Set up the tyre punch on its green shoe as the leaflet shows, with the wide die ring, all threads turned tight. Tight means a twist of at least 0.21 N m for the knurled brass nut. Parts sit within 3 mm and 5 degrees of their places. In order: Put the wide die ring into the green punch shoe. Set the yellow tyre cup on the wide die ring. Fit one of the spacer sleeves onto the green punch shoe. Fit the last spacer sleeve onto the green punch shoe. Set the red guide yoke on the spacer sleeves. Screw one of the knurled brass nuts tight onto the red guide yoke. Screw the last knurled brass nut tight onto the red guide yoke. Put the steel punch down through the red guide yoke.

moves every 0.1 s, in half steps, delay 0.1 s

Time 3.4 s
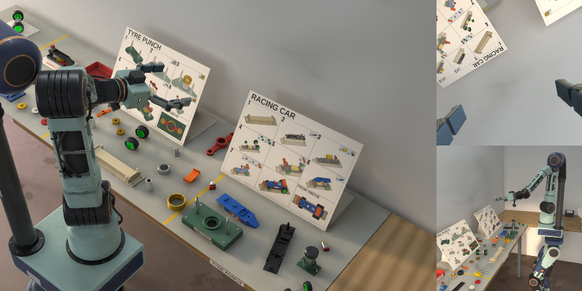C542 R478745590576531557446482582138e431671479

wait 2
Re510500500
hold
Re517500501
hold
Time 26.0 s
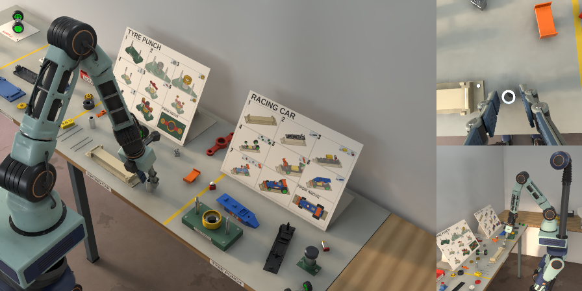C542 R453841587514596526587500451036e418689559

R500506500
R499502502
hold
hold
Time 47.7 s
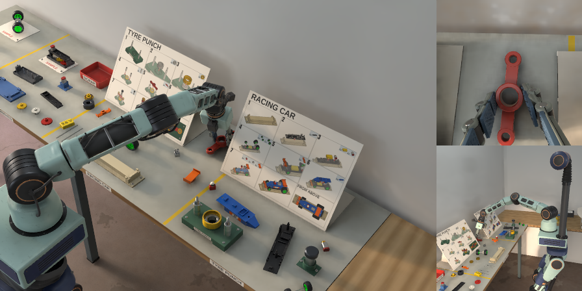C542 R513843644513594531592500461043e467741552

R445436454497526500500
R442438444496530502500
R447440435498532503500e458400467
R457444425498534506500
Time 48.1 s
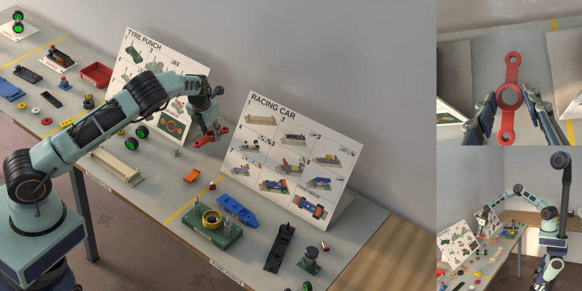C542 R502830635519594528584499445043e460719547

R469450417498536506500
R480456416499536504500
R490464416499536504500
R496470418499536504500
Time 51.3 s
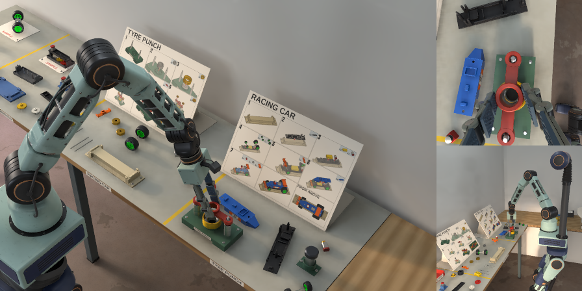C542 R504827548531594488464500407043e439688530

R500508500
R500506500
hold
hold
R500506500500500500511
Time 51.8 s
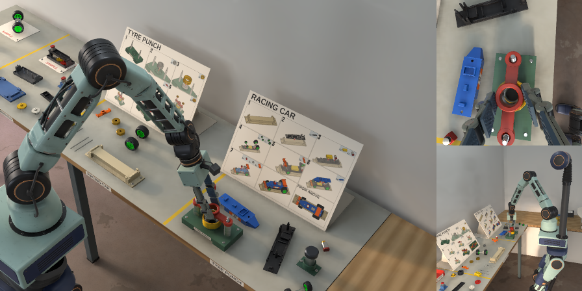C542 R504828548532594488464500407043e440690532

hold
hold
hold
R500490500
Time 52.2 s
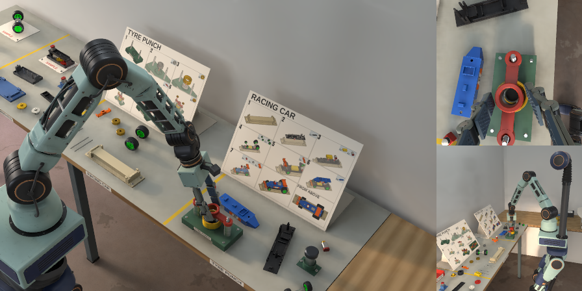C542 R504829548532594488464500407054e440690532

R500472500
R493460509500496503500
R479460527500490503500e479480476
R463462547499482504500
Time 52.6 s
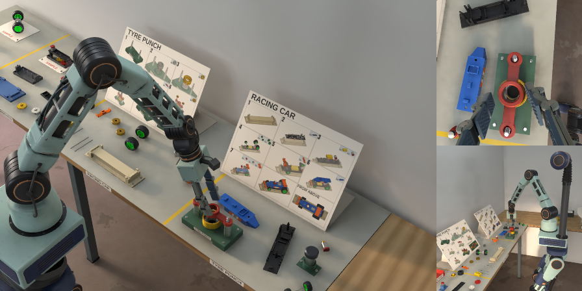C542 R503823550531594489466500406054e438687529

R448464566498472506500
R439466577497466508500
R438472579497466508500
R442480577497466508497
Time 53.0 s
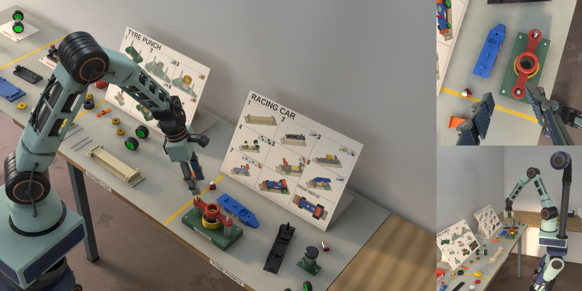C542 R491815564529595493487497401054e431683528

R445488574497464508497
R444494571498464509500
R447500568498464509500e508506506
R448502566497464508500e514510511
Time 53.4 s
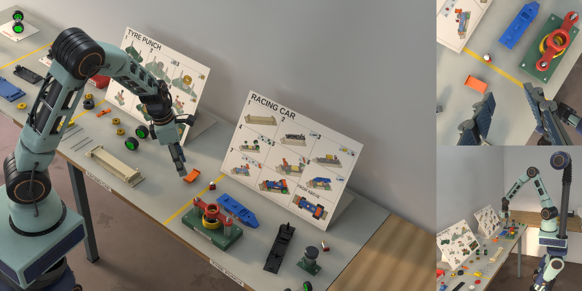C542 R479813580525597498514495401051e428682530

R450504567497464508500
R450504567498464506500
R448506566498466506497
R446504569498464506500
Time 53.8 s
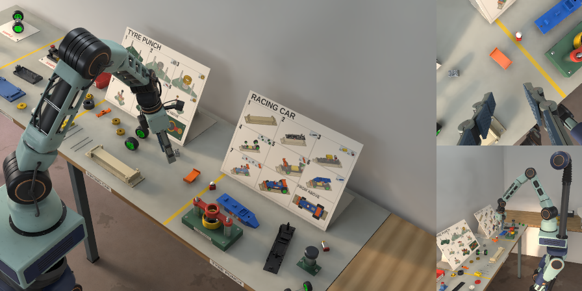C542 R468814595521598502541493409051e430684534

R446502572497464508500
R445502574497466508500e519524530
R442504574498464506500e518526535
R439504574496464505500e515528540
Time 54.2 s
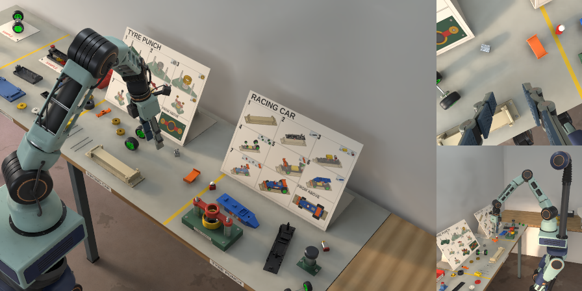C542 R455814611515599504564493424048e434688541

R437504577496464505500e513532545
R437508577498464506497e512536550
R438510576498464506497e510538551
R442512574498466506500e508542555
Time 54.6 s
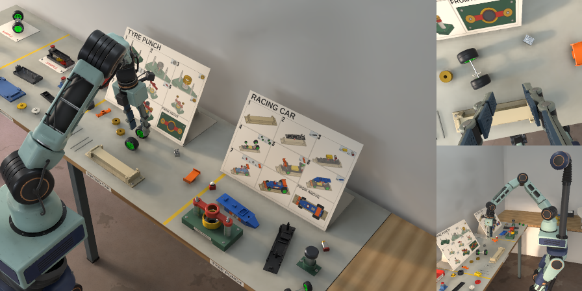C542 R442816627510599504583494444048e436695551

R448514573496464505497e507548556
R453518570496464505500
R457522568496464505500
R462528564496464505500
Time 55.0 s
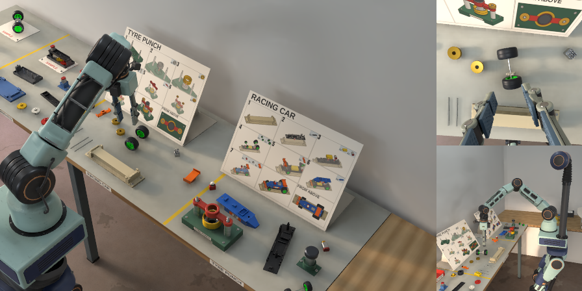C542 R430819643505600502595496469045e438706564

R465538561498466506500
R470554558499468504500
R476572550500472503500
R484574533499480502500
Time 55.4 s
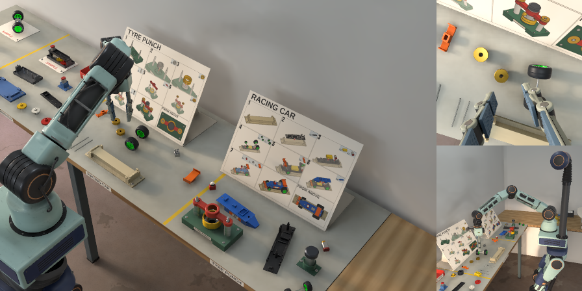C542 R423829656501600500600499494045e436720576

R493558515e501546521
R499534504503498500500
R502514501
hold
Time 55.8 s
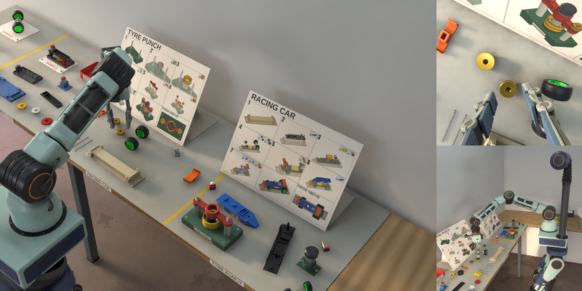C542 R422840660500600500600500501045e435731583

hold
hold
R498514499
R497530500
R497534500499500502500
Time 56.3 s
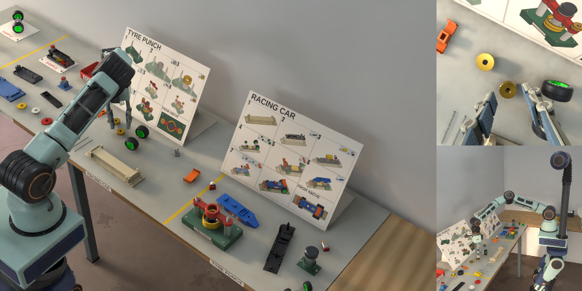C542 R421841660500600500600500501045e435731583

R500528500500500500475
R500516500
R499508502
hold
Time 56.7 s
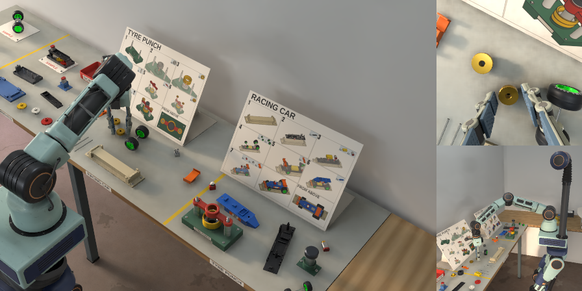C542 R421847660500600500600500501038e435735584

hold
hold
hold
R500482500
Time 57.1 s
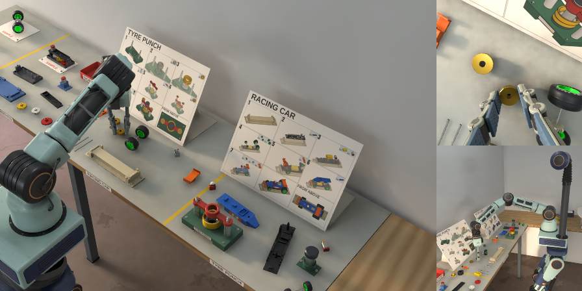C542 R421847660500600500600500501031e435735584

R502458497
R508430483500498500500
R517418465499494502500
R530424442499490502500e534438440
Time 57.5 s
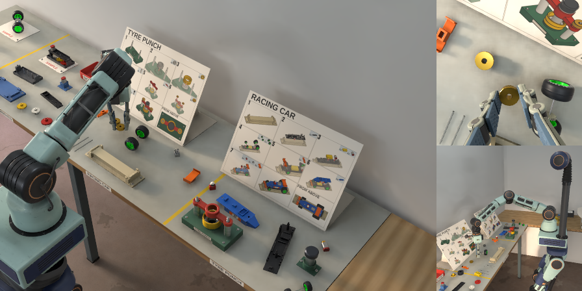C542 R422839658500600501600500501031e436729581

R540438427499486502500e541440428
R547454417499486502500e538446423
R554464412497486500500e535452420
R558472410497486500500e532458421
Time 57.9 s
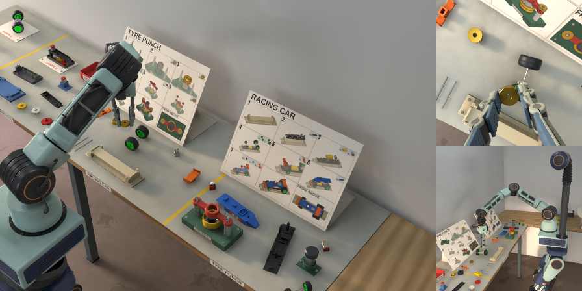C542 R430825644500600501599500510031e443715566

R564478413497486500500e530464419
R567484415499486502500e529472421
R568486416499486502500e525476423
R570488418498488499500e521480425
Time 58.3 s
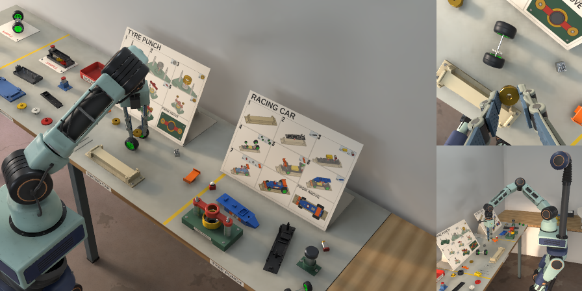C542 R443820625500600501598500521031e450706548

R570492420498488499500
R573492420498488499500
R571492419497490500500
R569490419497490500500e510494426
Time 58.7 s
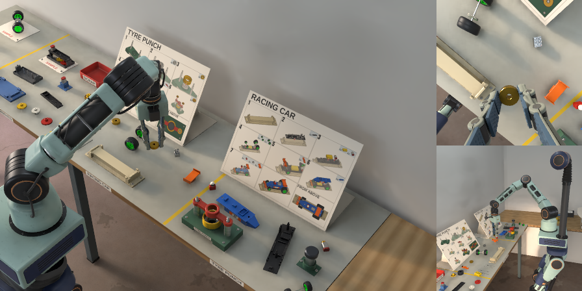C542 R459817607500600501595500530031e454702531

R567490418500488500500e508496425
R568490416500488500500e504496427
R568488416498488499500e500498432
R567490418498486499500
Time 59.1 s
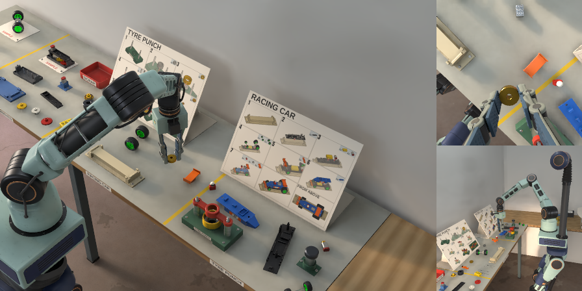C542 R474815588500600501592500538031e456701515

R570490418498486499500
R569494419500488500500
R569498419500488500500e504516442
R570500418498488499500e505520445
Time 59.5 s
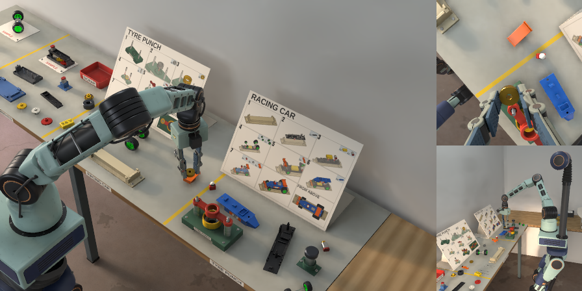C542 R489813570499600501588500547031e456702501

R570502418498490499500e505520451
R570506418498490499500e505522455
R566508422498490499500e504524460
R557510433498492499500
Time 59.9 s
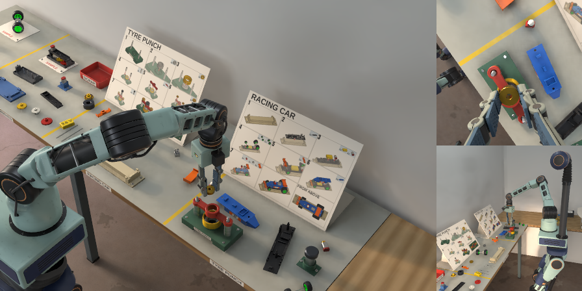C542 R505814552499600500584500555031e457707489

R544508448498494499500
R530508465500496497500
R518508481501498498500
hold
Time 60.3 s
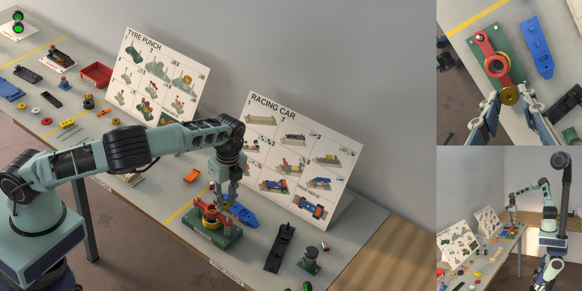C542 R515816540500600500581500559031e458711484

R501500498
hold
hold
R503516492
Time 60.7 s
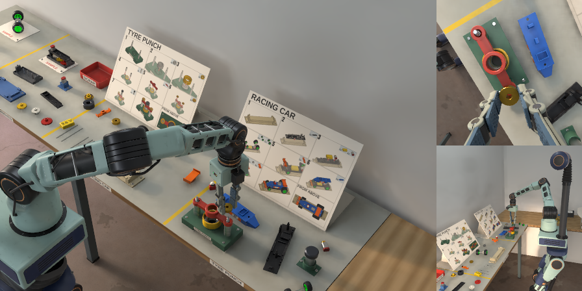C542 R515816539500600500581500559031e458711483

R507528485499500502500
R506524489
R501514498
R500508500
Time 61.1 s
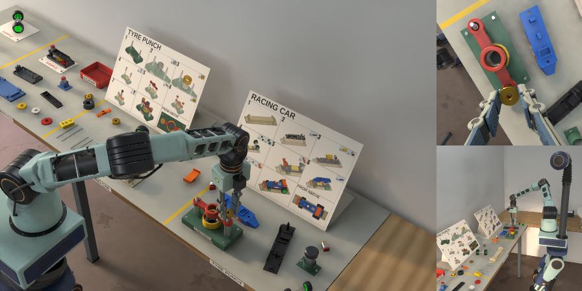C542 R517821537499600500581501559031e460714483

R500510500
R500516500
R499522502
R499516502
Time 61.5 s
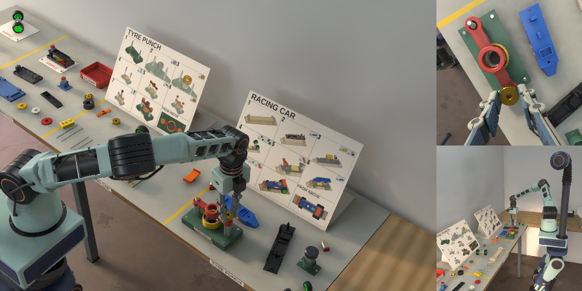C542 R517823537499600500581501559031e460715483

hold
R500502500
hold
R500502500500506500500
R500502500500546500500e499494504
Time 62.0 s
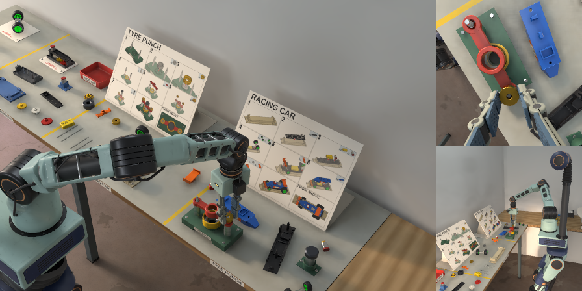C542 R516825538499600500581501559031e461716483

R500502500500588500500
R498502499500606500500
R498504499500610500500e492474529
R498504499500610500500
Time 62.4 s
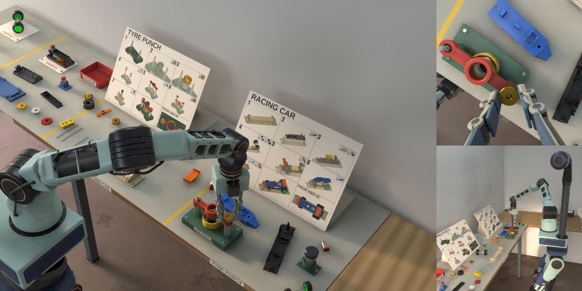C542 R516825537499600500600501508031e460712487

R499504502499610502500e494478531
R499504502499610502500
R499504502499608502500
R499504502499608502500e494482533
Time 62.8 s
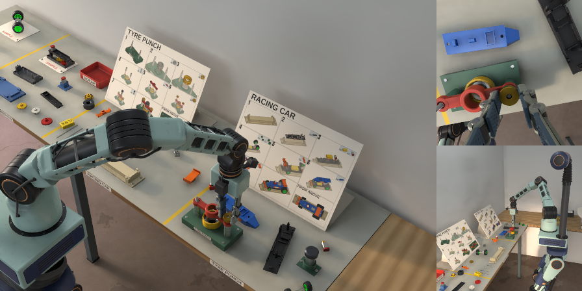C542 R516825537500600501573500431031e458706493

R499504502500610500500
R499504502500610500500
R499504502500608503500e494488533
R499504502502610501500
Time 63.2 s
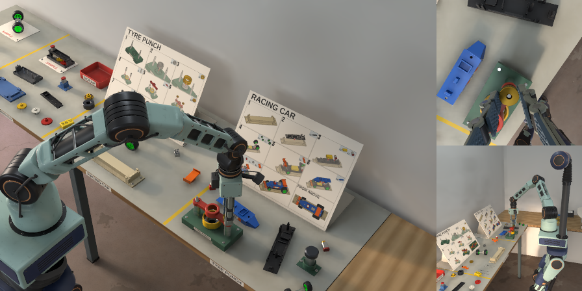C542 R516825538500600500498500400031e456702501

R499504502500610500500
R499504502500610500500e494490536
R500504503500608500500
R500504503500610500500
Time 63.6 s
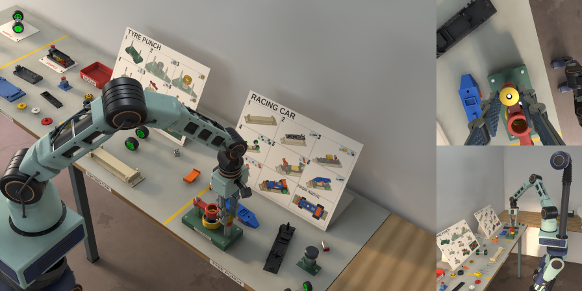C542 R516825538501600501425501434031e455699509

R500504503500610500500e494496536
R500504503500610500500
R500504503500610500500
R500504503502608501500
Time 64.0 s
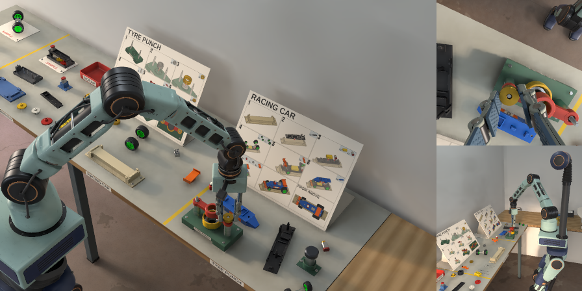C542 R516825538501600500401501513031e453698517

R502504501502608501500e497502533
R502504501499608502500
R502506501499598502510e494506553
R502504501500560500500
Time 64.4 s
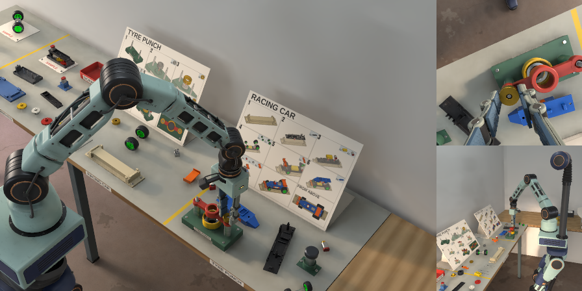C542 R516825538501600500442500582031e451697525

R502504501500522500500
hold
R500500500500492500500e499500507
R499500502500452500500e498500506
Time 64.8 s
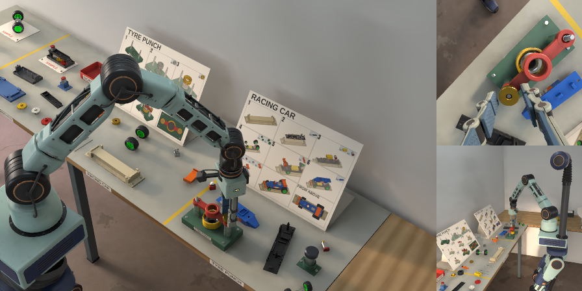C542 R517826538500600500467500594041e450698530

R499500502500410500500
R500500500500392500500
R501498498500392500500
R500500500500390500500
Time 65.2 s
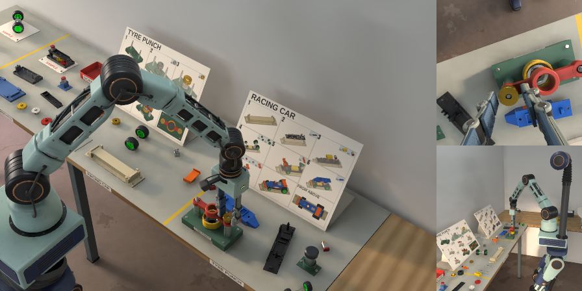C542 R517826538500600500422500562041e451698528

R500500500500390500500e508498458
R498500499500392500500
R498500499500390500500
R499500502500390500500
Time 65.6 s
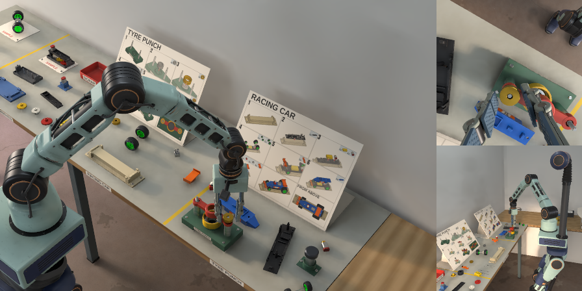C542 R517825538500600500401500484041e453698520

R502500501502390501500
R501500498502390501500e509510456
R500500500501392498500
R497500500501390498500
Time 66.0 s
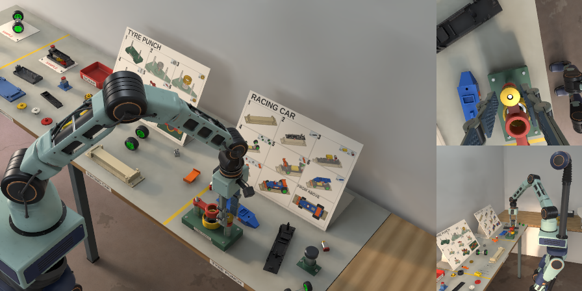C542 R517825538500600500446500416041e454699512

R500500500500390500500
R501500498500390500500e511516460
R500500500500390500500
R500500500500392500500
